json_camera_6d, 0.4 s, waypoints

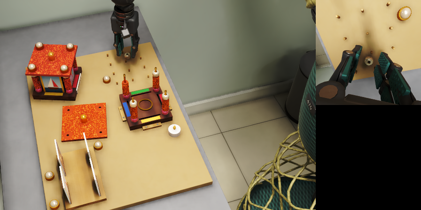R -106 -195 1477, 1 66 75, -98 -15 14, 38. Camera 1077, 0 -65 -76
{"arm": {"position": [-0.106, -0.195, 1.477], "rotation": [-0.209, 0.739, -0.641, -0.978, -0.154, 0.141], "gripper": 0.038}}

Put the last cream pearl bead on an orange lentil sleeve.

{"arm": {"position": [-0.111, -0.174, 1.506], "rotation": [-0.189, 0.746, -0.639, -0.982, -0.146, 0.120], "gripper": 0.038}}
